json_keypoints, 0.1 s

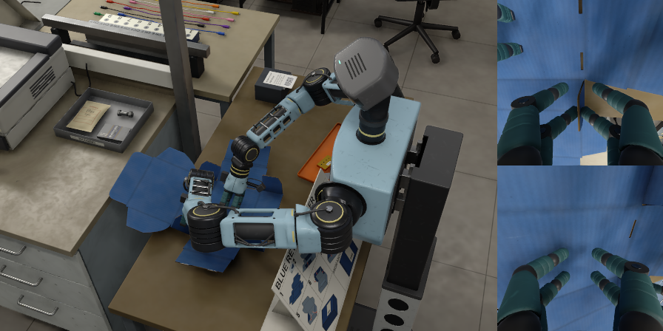R 467 -44 28, 12 38 -92, -12 92 37, 29, tips 19 -22 131, 19 23 131, -19 23 131, -19 -23 131. L 535 74 72, 24 -4 -97, -6 100 -5, 30, tips 19 24 131, 19 -23 131, -19 -7 129, -19 7 129. Base. Camera -106 1017 1491, 29 -62 -72, -92 -39 -4
{"right": {"points": [452.1, -90.1, 138.4, 469.8, -66.8, 19.4, 463.7, -21.5, 37.6], "thumb": [19.2, -22.3, 130.6], "index": [18.6, 23.2, 131.3], "middle": [-18.6, 23.1, 130.9], "ring": [-18.6, -22.8, 130.9]}, "left": {"points": [506.1, 77.8, 187.9, 533.4, 98.7, 70.2, 536.5, 48.4, 72.8], "thumb": [18.6, 23.5, 130.9], "index": [18.6, -23.1, 131.1], "middle": [-18.6, -7.5, 129.4], "ring": [-18.6, 7.2, 128.9]}, "base": [0.0, 0.0, 0.000]}

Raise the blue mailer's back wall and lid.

{"right": {"points": [452.3, -91.4, 131.8, 472.0, -73.2, 10.8, 464.1, -16.1, 34.0], "thumb": [18.5, -35.3, 132.8], "index": [18.6, 23.6, 131.2], "middle": [-18.6, 23.5, 131.2], "ring": [-18.6, -24.0, 131.4]}, "left": {"points": [484.7, 75.6, 185.1, 505.7, 95.4, 65.9, 509.0, 45.0, 68.8], "index": [18.6, -23.4, 131.2], "middle": [-18.6, 2.3, 125.0], "ring": [-18.6, -2.7, 123.9]}}
